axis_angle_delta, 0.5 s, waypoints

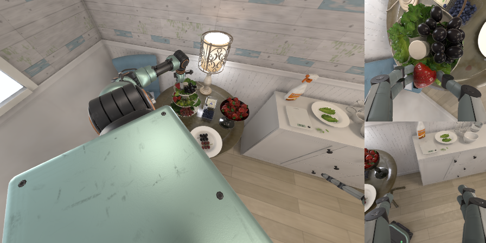R 634 -248 405, 59 32 -74, 48 -87 0, 126, tips 0 -75 146, 12 74 147, -12 74 147. L 445 643 318, 10 23 -97, -32 -91 -25, 43, tips 0 30 145, 12 -29 146, -12 -30 147. Camera 91 60 917, 29 45 -85, 84 -54 0

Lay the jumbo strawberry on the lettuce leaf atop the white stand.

right position: 0.0 0.0 0.0; rotation: 0.64 -0.77 -0.03 0.1
left position: 0.0 0.0 -0.5; rotation: 0.90 -0.35 -0.27 0.1; gripper: 2.8; thumb: 0.0 -0.4 -0.1; index: 0.0 0.3 -0.1; middle: 0.0 0.4 -0.1
